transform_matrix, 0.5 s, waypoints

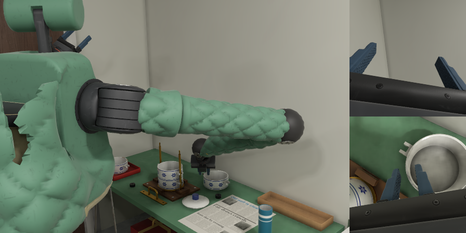R 806 -174 71, 56 19 -81, 32 -95 0, 28. L 656 375 732, 71 -36 60, -20 -93 -32, 110. Camera -752 -838 819, 85 45 -27, 45 -89 -3
right matrix: 0.763 0.322 0.560 0.806 0.257 -0.947 0.195 -0.174 0.593 -0.005 -0.805 0.071; gripper: 0.028
left matrix: -0.673 -0.200 0.712 0.656 -0.109 -0.925 -0.363 0.375 0.732 -0.322 0.601 0.732; gripper: 0.110

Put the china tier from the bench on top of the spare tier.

right matrix: 0.762 0.323 0.561 0.816 0.257 -0.946 0.195 -0.170 0.594 -0.004 -0.804 0.037
left matrix: -0.673 -0.200 0.712 0.655 -0.110 -0.925 -0.363 0.375 0.731 -0.322 0.601 0.732
